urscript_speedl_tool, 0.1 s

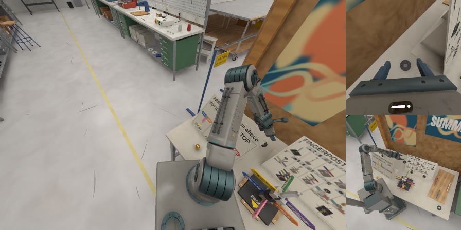R 660 691 368, 67 73 -13, -18 0 -98, 73. Base. Camera 834, 0 80 61, 100 0 0

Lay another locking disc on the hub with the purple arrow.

speedl(in_tool([-0.076, -0.022, 0.112, -0.88, 0.11, 0.88]), a=5)
rq_move(75)
set_base([0.000, 0.000, 0.00])
